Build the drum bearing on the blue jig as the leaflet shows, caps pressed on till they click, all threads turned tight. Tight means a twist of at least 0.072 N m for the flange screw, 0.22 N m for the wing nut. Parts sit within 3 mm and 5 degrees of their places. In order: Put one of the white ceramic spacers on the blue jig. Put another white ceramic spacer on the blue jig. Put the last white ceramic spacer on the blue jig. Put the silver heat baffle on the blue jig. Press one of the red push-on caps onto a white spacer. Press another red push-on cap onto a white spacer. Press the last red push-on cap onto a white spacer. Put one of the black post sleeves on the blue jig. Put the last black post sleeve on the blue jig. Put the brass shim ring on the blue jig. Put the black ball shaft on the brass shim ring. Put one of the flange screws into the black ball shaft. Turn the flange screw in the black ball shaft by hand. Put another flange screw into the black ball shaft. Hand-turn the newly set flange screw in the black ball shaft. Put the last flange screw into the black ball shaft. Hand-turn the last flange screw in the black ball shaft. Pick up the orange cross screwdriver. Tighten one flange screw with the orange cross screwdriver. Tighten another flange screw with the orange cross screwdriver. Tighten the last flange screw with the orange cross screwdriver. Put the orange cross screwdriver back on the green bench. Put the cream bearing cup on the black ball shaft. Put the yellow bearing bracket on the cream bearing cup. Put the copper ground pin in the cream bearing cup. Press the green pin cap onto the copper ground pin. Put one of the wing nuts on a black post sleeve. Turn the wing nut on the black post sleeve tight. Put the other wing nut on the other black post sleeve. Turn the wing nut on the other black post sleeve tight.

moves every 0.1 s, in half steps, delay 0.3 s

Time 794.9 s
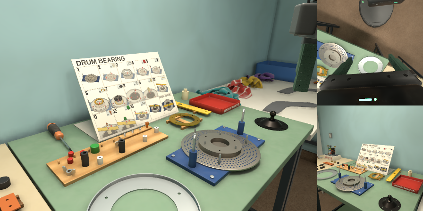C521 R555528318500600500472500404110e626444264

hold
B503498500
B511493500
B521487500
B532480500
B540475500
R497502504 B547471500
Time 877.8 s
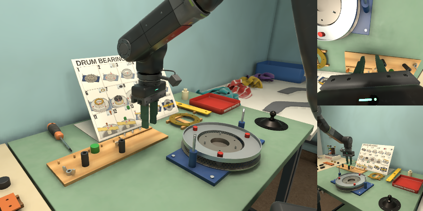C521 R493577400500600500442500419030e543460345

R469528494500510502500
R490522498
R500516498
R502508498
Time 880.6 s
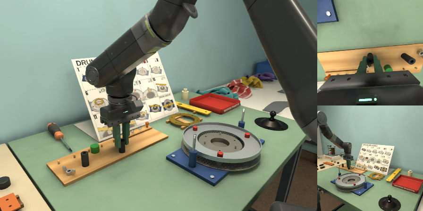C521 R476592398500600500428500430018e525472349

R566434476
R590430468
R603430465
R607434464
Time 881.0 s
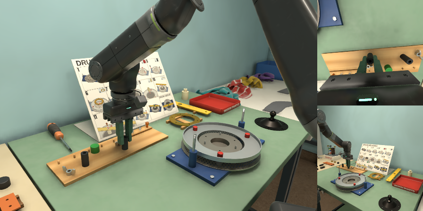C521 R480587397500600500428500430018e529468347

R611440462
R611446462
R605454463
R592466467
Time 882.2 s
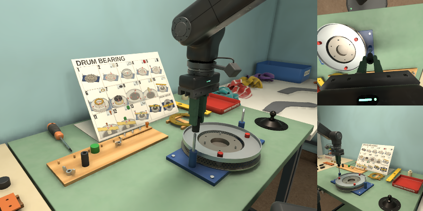C521 R528565380500600500428500430018e571446324

hold
hold
R498500500
hold
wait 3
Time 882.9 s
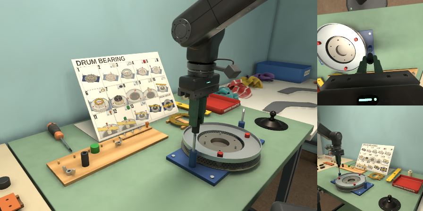C521 R528565380500600500428500430018e571446325

hold
hold
R500500498
R500504498
R500508500
R500512500
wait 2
R500500498
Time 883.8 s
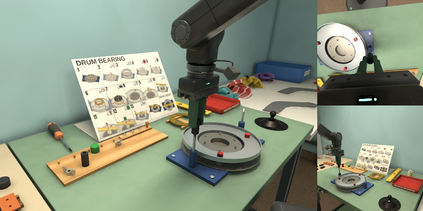C521 R528566380500600500428500430018e570446325

R500500498
R500502498
R500516498
R500532500
R500540500
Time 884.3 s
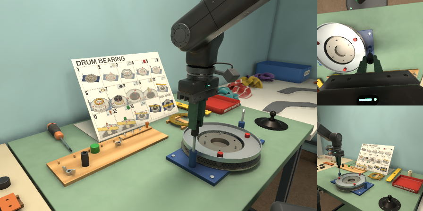C521 R528568380500600500428500430018e569446326

R502542498
R500538498
R500532498
R500516500
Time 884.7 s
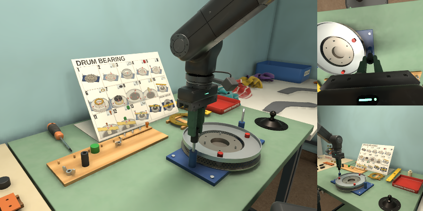C521 R528574380500600500428500430018e565448329

hold
hold
hold
hold
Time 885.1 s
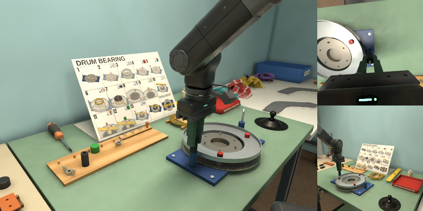C521 R528580380500600500428500430018e561449332

hold
R500502498500500500510
R500502498500500500508
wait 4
R502484500
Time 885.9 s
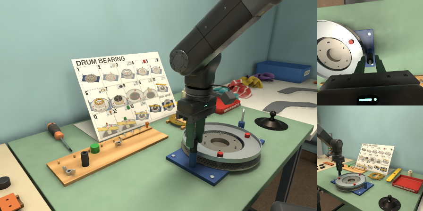C521 R528580380500600500428500430027e561449333

R502460500
R496446497
R486446497
R460456498500500500504
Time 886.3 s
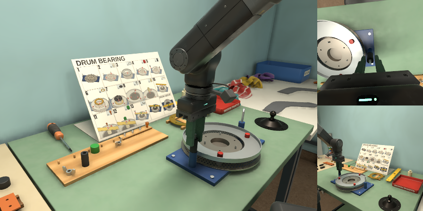C521 R528578380500600500428500430026e561449332

R423470499
R396486498
R387498497
R385506496
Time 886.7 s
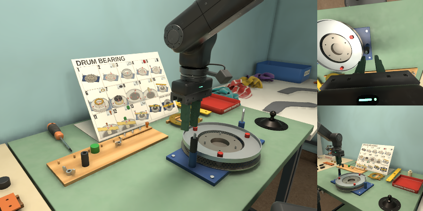C521 R521567380500600500428500430026e566447327

R382510498
R382516498
R384522498
R386526499
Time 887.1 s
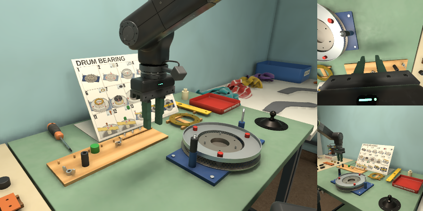C521 R496567380500600500428500430030e553451331

R388532499
R399538497
R413542498
R439540498
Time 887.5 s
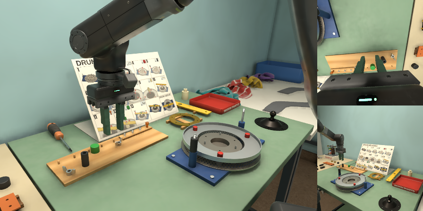C521 R471572380501600500428500430030e535460335

R467536500
R488526500
R498518500
R500510500
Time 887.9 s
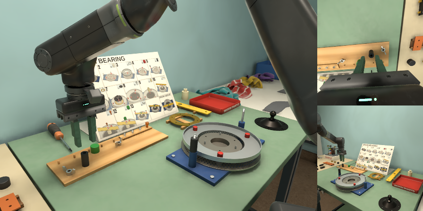C521 R454582379501600500428500430030e520472337

hold
hold
hold
hold
